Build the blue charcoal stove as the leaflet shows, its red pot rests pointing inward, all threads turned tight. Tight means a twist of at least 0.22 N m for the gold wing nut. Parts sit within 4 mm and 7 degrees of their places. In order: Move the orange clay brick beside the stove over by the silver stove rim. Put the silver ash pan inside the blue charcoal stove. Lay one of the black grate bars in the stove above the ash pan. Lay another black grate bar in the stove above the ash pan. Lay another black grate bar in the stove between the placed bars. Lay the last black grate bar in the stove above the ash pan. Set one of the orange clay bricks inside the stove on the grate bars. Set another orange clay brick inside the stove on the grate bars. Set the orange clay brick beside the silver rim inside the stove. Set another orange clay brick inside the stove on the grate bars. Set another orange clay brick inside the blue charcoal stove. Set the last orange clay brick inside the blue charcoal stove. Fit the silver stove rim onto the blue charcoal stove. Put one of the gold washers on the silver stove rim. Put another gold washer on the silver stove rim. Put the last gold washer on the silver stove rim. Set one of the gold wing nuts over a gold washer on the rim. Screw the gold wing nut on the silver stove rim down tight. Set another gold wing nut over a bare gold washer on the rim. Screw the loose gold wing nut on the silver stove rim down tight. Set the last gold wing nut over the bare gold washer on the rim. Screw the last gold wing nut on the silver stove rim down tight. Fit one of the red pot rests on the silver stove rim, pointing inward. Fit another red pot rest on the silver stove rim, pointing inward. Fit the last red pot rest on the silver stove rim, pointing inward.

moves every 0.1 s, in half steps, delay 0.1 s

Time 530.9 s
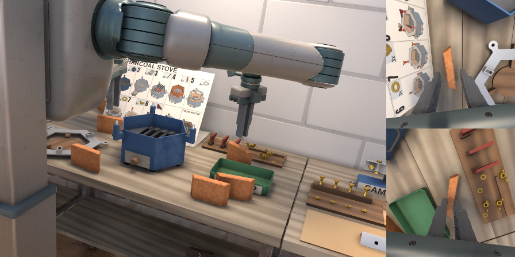C521 R554624564500600500579500561014e580542484 L435624606500600500474500404040e355526603

L496518501
L496538501
L494560502500502500500
L497568503
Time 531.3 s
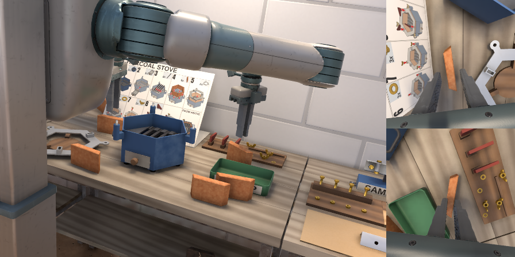C521 R554624564500600500579500561014e580542484 L434627606500600500474500404040e355527603

L497562503
L498548501
L498528499
hold
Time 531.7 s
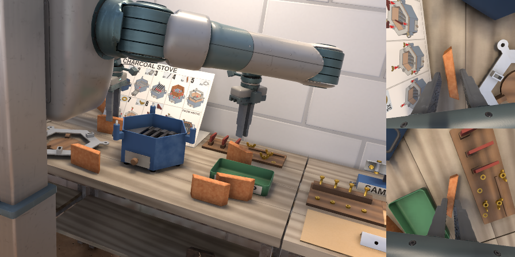C521 R555624564500600500579500561014e580542484 L434636607499600500473500404040e357534603

hold
hold
hold
R498498499500500500526 L499498498499500498460
hold
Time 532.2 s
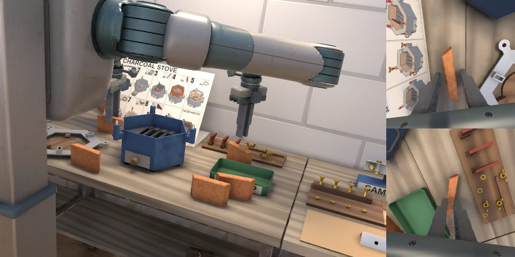C521 R555624564500600500579500561017e580542484 L434638607499600500473500404040e357535603

hold
L498498499
hold
hold
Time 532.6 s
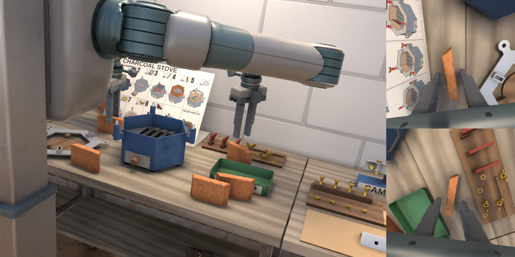C521 R554624564500600500579500561040e580542484 L434638607500600500473500404040e356535603

hold
hold
R498508499 L498486499
R498526501 L499464496
R496548501 L503432489502508499500
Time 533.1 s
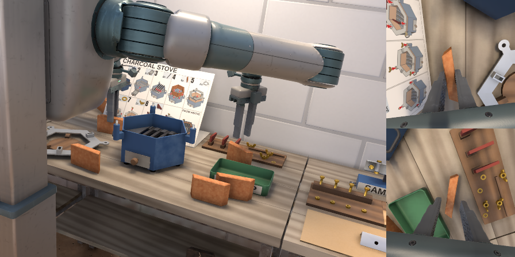C521 R554624564500600500579500561040e580542484 L434637607500600500473500404019e356535603

R496564501 L511402472502518499500e506436500
R498564501501500498500 L520380451500532500500e510424499
R498554501 L529366430500544500500
R499536498 L535364416500554500500
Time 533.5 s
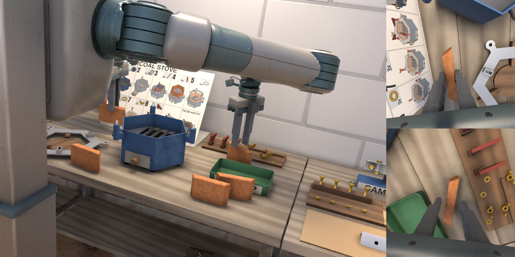C521 R554634565500600500579500561040e579546485 L436623603500600500463501407019e356527603

R498520499 L538368409500560500500
L542390402499564502500
L546422394499570502500
L550452385498576501500e578470498
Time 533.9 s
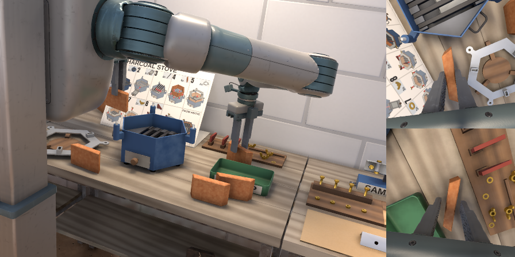C521 R554638565500600500579500561040e579549486 L443602587500600501432500427019e363513602

L553474376500584500500e592478496
L553482376500584500500
L549488381500578500500
L541490400498564501500
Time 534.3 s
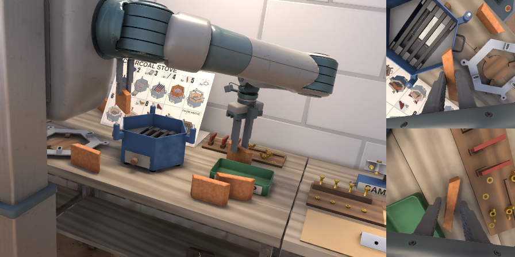C521 R554638565500600500579500561040e579549486 L451599570500600501409500458019e373510601

L529492424498550499500
L518494450498534499500
hold
L503496487
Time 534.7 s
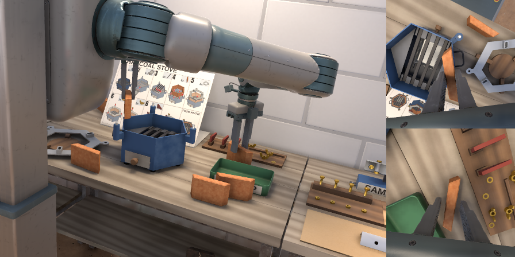C521 R554638565500600500579500561040e579549486 L456599558500600500401500485019e385510600

hold
hold
hold
L498496499
L499498498
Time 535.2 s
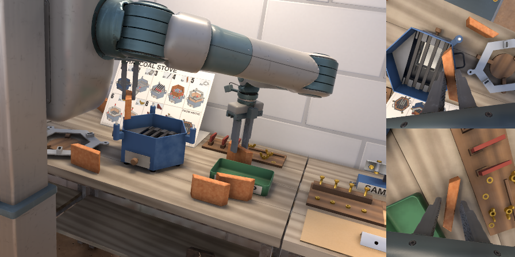C521 R554638565500600500579500561040e579549486 L456598557500600500401500486019e386510600

L501502498
L503512497
L501528498
L499542498
L497554497
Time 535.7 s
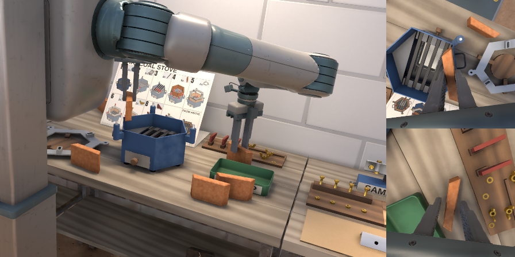C521 R554638565500600500579500561040e579549486 L457600557500600500401500486019e387511600

L495562497e511542503
R498496499 L495570497e511546503
L493568498
L493556498
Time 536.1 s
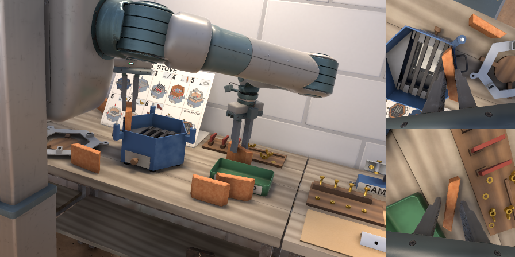C521 R554638565500600500579500561040e579549486 L457610557500600500401500486019e388518601

L493538498
L493524498
hold
L496506499
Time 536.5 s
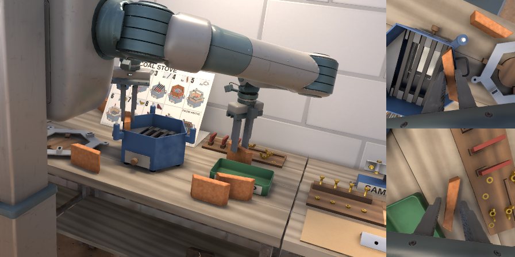C521 R554637565500600500579500561040e579549486 L456618557500600500401500486019e389523601

hold
L498498501
hold
hold
R498498499500500500460 L498500499500500500513
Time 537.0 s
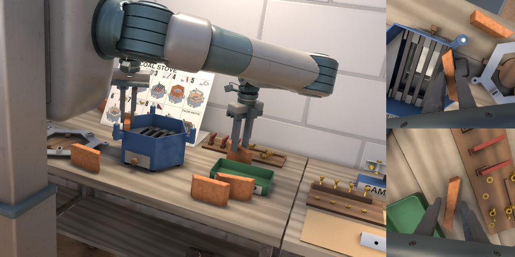C521 R554637565500600500579500561040e579549486 L456619557500600500401500486019e389524601

hold
hold
hold
R498484499 L498486499
R494460500 L497462497
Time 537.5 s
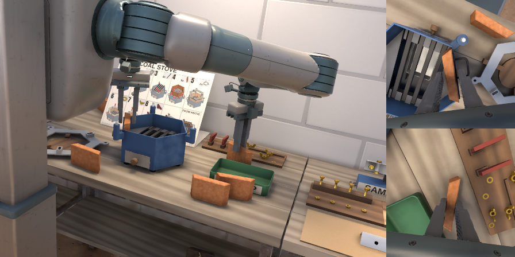C521 R554637565500600500579500561020e579549486 L456619557500600500401500486032e389524601

R479428499500506500500 L492442492502494501500
R449402497500514500500 L481432482503484503500
R418386495500522500500 L466438466504468507500
R387378495500530500500e491456538 L449452448506450509500e512456492
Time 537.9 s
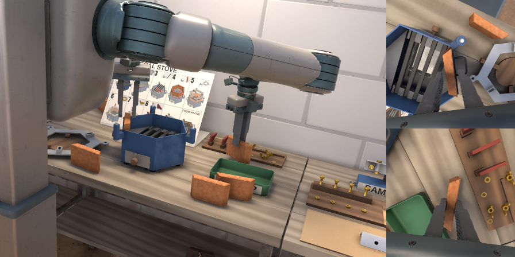C521 R552630565500600500581500559020e579546486 L455612556499600500401499483032e388519601

R368376494500534500500e485454554 L432466433509434512500e528458488
R360378494500538500500e476454566 L421476422512424513500
R355378493498540501500e472454574 L418498419514420513500
R355380493498540501500e463450585 L420532420516422512500
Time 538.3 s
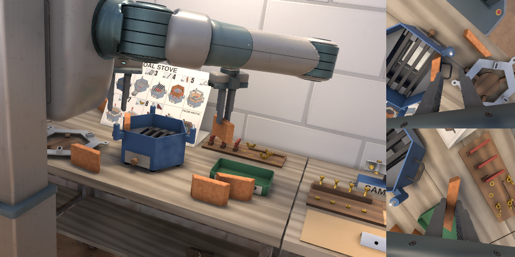C521 R534611564500600500590499544020e578539492 L447606548493600504411496454032e392512599

R359400492498538501500 L426564427517426510500
R368432494500534500500 L435586435515434508500
R388474493500530500500 L446584446514446505500
R415510494500522500500 L459570457509460504500
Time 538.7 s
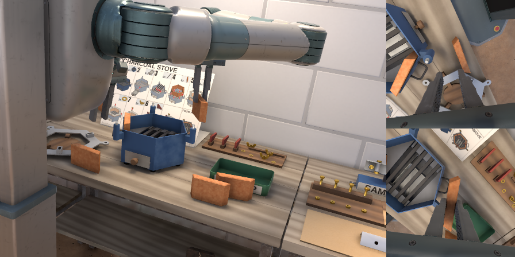C521 R510595564501600500597499522020e571531507 L434615535485598508440497420032e405520596

R445524494501516502500 L471548470507474502500
R470520496
L491512490502492501500
R494500500500500500500
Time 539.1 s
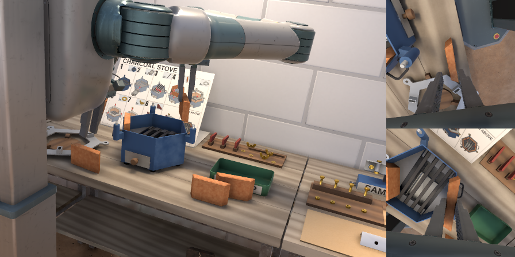C521 R502598563500600500599500514020e568533511 L430623531482598510452500412032e408527595

R496498499
hold
hold
hold
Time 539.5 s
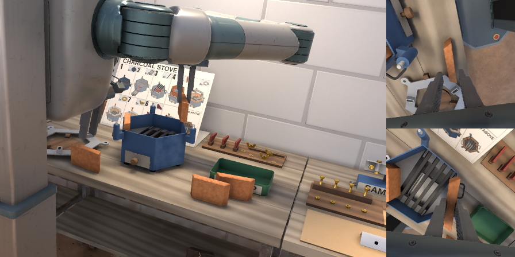C521 R501598563500600500599500514020e568534512 L430623530481598510453500412032e409528595

R494500500 L499518498499500498507
R490506503498500501500 L499536496
R490522503 L497558497e501546498
R492536502 L497566497500502500500e501556498
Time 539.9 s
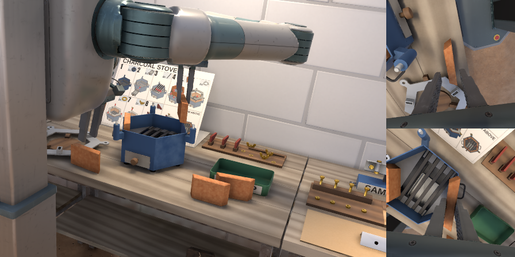C521 R501600564500600499599500514020e567535512 L430628530482598510453500412039e409532595

R496550499 L497560497e501550498
R498556499 L499546496e499540498
R499566498 L499528498e496522501
R501570498 L498514499e496510501
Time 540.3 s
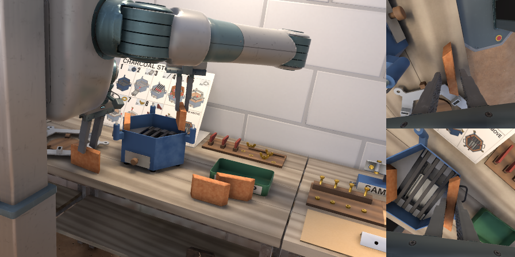C521 R500608564500600499599500514020e567540512 L430636530481598510453500412039e410539594

R502562499 Le496502501
R504548499
R502530499
R499518498
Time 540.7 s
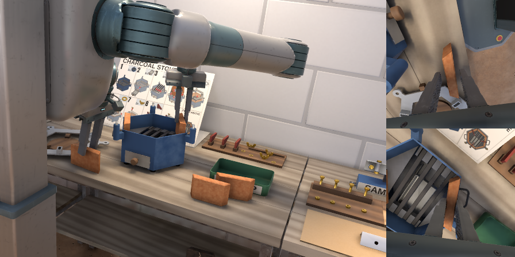C521 R501618564500600499599501514020e567545511 L430637530482598510452500412039e410539594

hold
hold
hold
R498500499500500500513 L498498499500500500461
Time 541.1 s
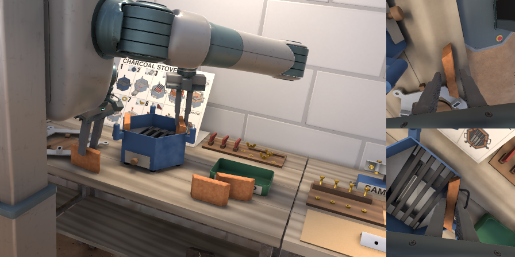C521 R501619564500600499599500514020e567545511 L430637530482598510452500412039e410539594

hold
hold
hold
R497488497
R499466496
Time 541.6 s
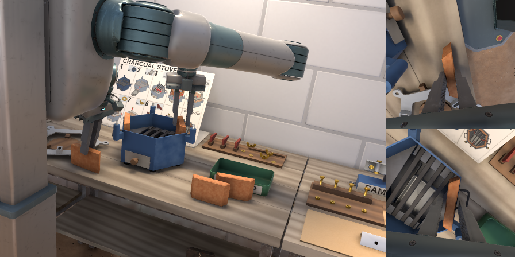C521 R501619564500600499599500514033e567545511 L430637530482598510452500412019e410539594

R506444490e511466493 L498486499
R518428476e521456478 L499462498
R541430452e538454448 L509426502
R565442425 L524388504502498499500
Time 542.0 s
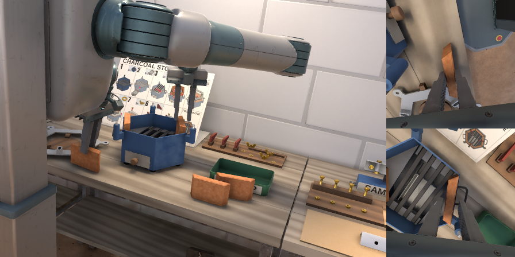C521 R502613563500600499599500514033e568542510 L430635530482598510453500412020e410538594

R589460401 L539358508500496500500
R602476387 L555340510500494500500e492362494
R610490379500500500500 L564336514500494500500e489362489
R610500377 L571342516500494500500e491372482
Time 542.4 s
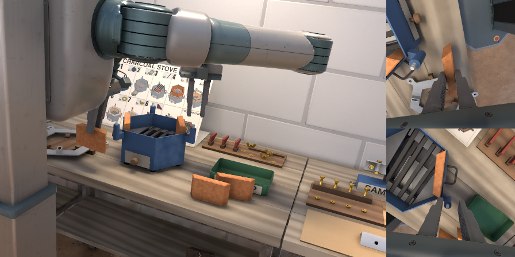C521 R514605550500600500599500514033e577536493 L435616531482598509454500411020e410521594

R611504375 L582366519500494500500
R609506375 L599404523500492500500
R608506380 L617446526500490500500
R604506385499500498500 L631482531502490499500
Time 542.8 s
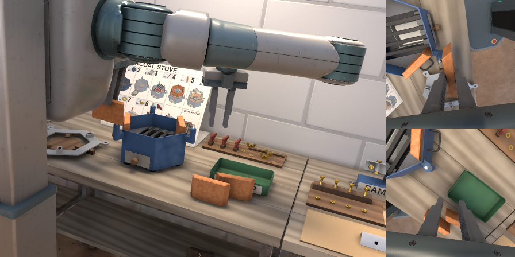C521 R532606531499600500599501514033e585535464 L448595534481598509457500410020e409504591

R591506399 L620510530501490498500
R569504419 L591532523
R546502446 L556536514501496498500
hold
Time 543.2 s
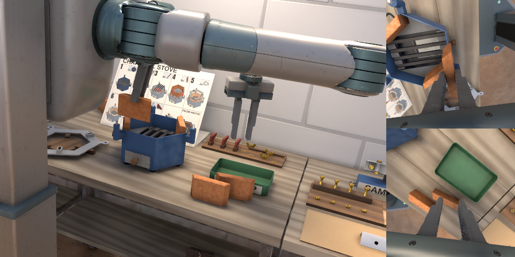C521 R547607514500600500599500514033e585534439 L467594538480598508462499407020e418506587

R509498487
L501504502
hold
hold
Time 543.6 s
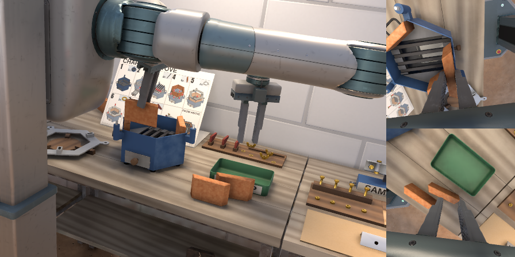C521 R550607511500600500599500514033e584533433 L470598540481598508463500407020e420509587

hold
L499500496
L501504496499500502500
L501514496
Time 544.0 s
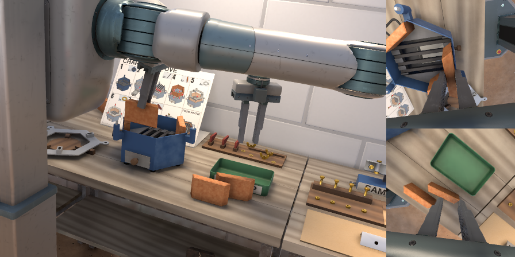C521 R550607511500600500599500514033e584533433 L471598539481598508463500407020e421509587

L499522496
L498524499
L496524501
L494532502
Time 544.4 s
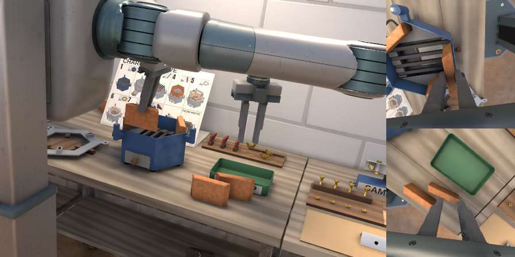C521 R550607511500600500599500514033e584533433 L471602539480598507463499407020e422512587

L496546501
L496560499
L497570497e514544498
L497562495
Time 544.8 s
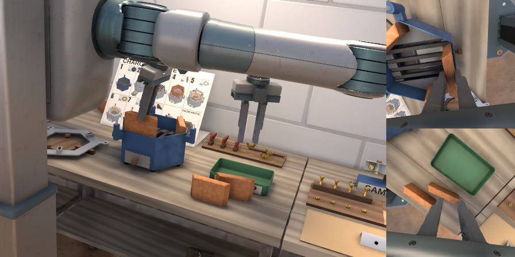C521 R550607511500600500599500514033e584533433 L471609540479598507463499407020e423516587

L497548495
L497530497
L495518497
hold
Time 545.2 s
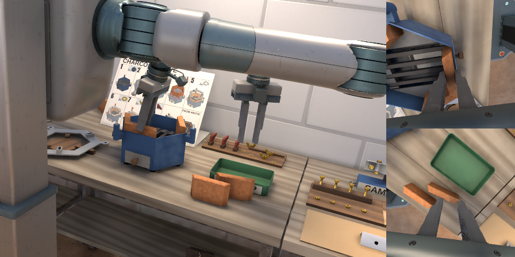C521 R550607511500600500599500514033e584533433 L471617539479598508463499407020e424521587

hold
hold
R498498499500500500507 L498500499500500500513
hold
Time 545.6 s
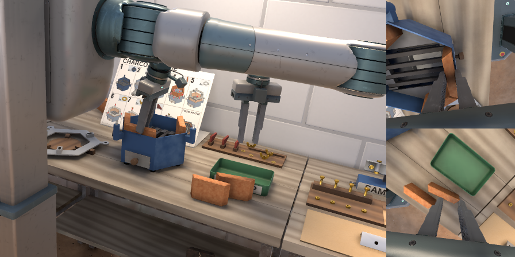C521 R550607511500600500599500514035e584533433 L470618539480598508463500407020e424522587

hold
hold
R496498499500498500500 L498494499
R495504497500486500500 L496474499
R493510496500472500500 L490450501
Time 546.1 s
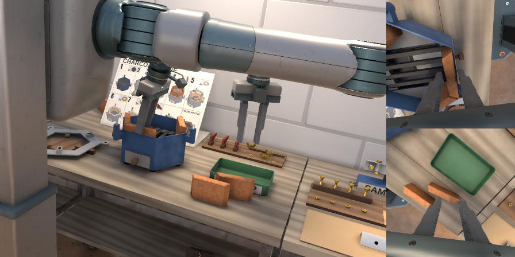C521 R550607511500600500599500514040e584533433 L470618539480598508463499407033e424522587

R492520492500450500500 L473434509499500496500
R489530489502430499500 L450430522498500492500
R487536489502414499500 L413442538495500489500
R484540488502406499500 L380458555494500485500
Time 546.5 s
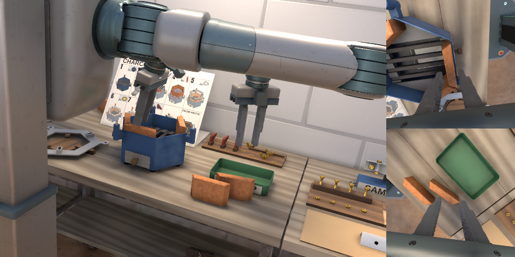C521 R550610510500600500594500535040e584534433 L468610540481598507463500407033e420516589

R482542488500402500500 L354478564493500483500e308482564
R482544486500400500500 L343494569493500481500e281496557
R484542488499402498500e502506506 L346506566493500481500e271508543
R486540487500408500500e502504506 L355512562493500483500e277520525
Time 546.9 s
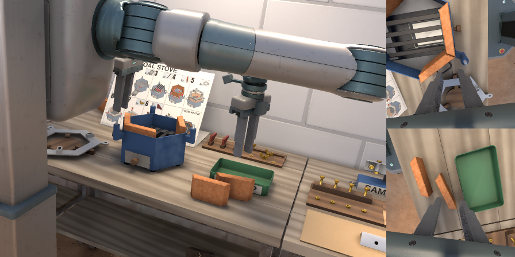C521 R547618508500600500558500581040e584536433 L445605552492600503462500407033e383513601

R489532489500424500500 L381512549494500487500e310520510
R492524492500444500500 L410510535497500490500
R496514493500466500500 L446504521498500494500
L472502510
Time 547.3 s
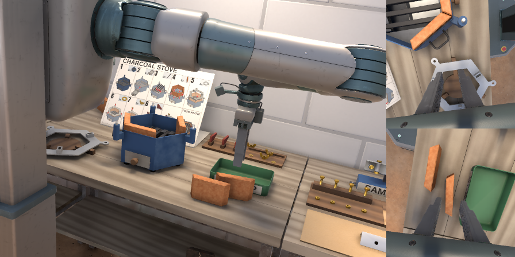C521 R545623506500600500522500598040e584536433 L427607560499600500463500407033e357516602

L488500503
hold
hold
hold
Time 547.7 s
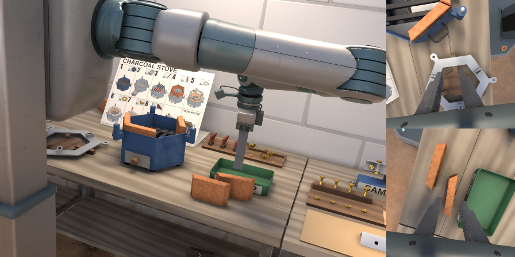C521 R546624506500600500517500598040e584536433 L425607560500600500462500407033e355516602

hold
R494516500
R493536498
R493558498
R493566498501500498500
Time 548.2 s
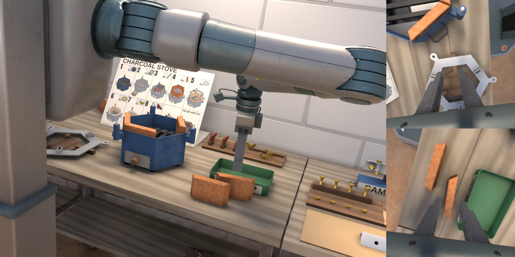C521 R545627506500600500517500598040e584537434 L425607560500600500463500407033e355516602

R495560497
R496546499
R498526499
hold
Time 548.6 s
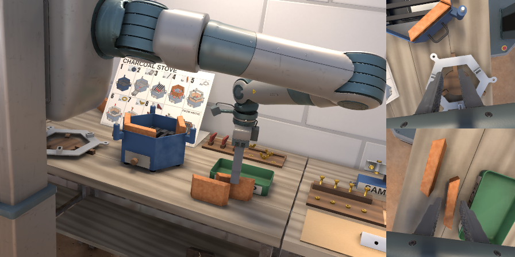C521 R545636506501600500517500598040e584540436 L425607560500600500463500407033e355516602

hold
hold
hold
R498498499500500500461
hold
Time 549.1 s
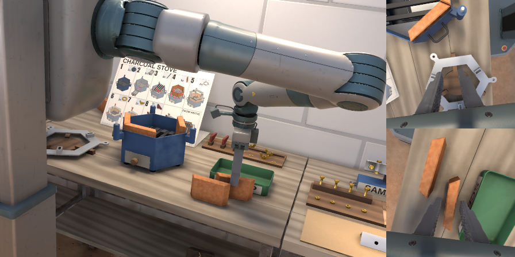C521 R545637506501600500517500598040e584540437 L425607560500600500463500407033e355516602

hold
hold
R498486501
R496464501
R487432514
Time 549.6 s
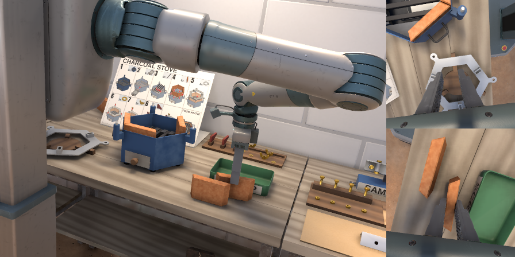C521 R545637506501600500517500598020e584540437 L425607560500600500463500407033e355516602

R471404533500502500500
R453384556500504500500
R435378580500506500500e508484608
R424376593500508500500e505478635
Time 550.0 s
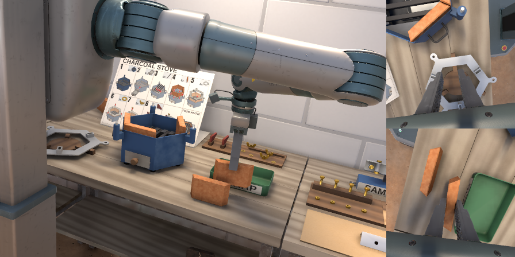C521 R541623511500600500519500598020e585538444 L425607560500600500463500407033e355516602

R419378600500508500500e499472651
R417378601500508500500e489468658
R416380601500508500500e481458660
R411394607500508500500e471460667
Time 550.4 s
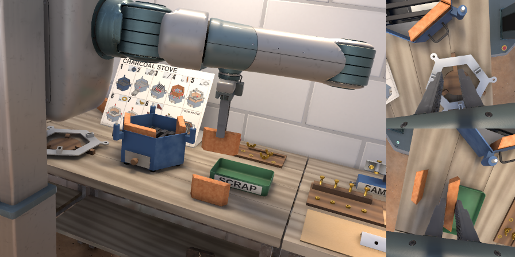C521 R530607525500600500523500597020e585535461 L425607561500600500463500407033e355516602

R405420615500510500500e455464672
R398450623502510499500e443474673
R394476630502510499500
R391494635502510499500
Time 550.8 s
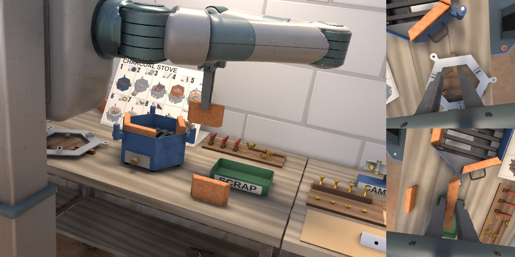C521 R517593543500600499528501596020e580529487 L425607560500600500463500407033e355516602

R390504637502510499500
R391512633502512501500
R394518628502510501500
R409522609502510501500
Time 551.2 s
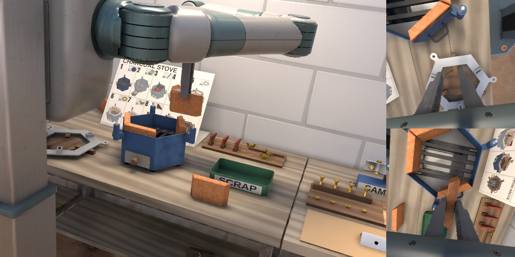C521 R500593564501600499533501594020e567529513 L425607561500600500463500407033e355516602

R430526585
R455522556
R477514529502502499500e472504528
hold
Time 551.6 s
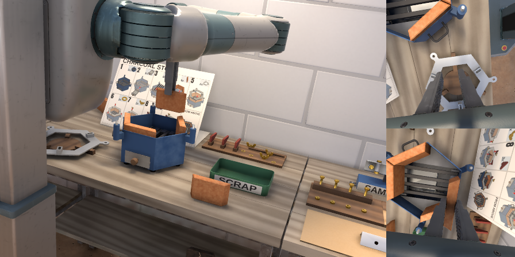C521 R488597580500600499537501593020e555531528 L425607561500600500463500407033e355516602

hold
hold
R499498498
hold
